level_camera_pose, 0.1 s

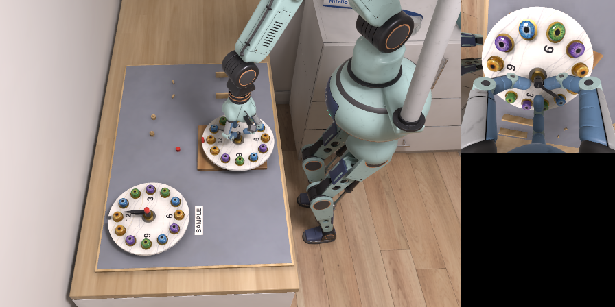R 27 1039 844, 0 100 -1, -99 0 13, 27, tips 0 -22 132, 18 8 132, -18 12 132. Base. Camera 1126, 0 81 59, 100 0 0
R507760461500600499401500513027t500500500i500500500m500500500 B500500500

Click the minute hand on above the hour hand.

R507757461500600499401500513026t500501500i500502500m500499500
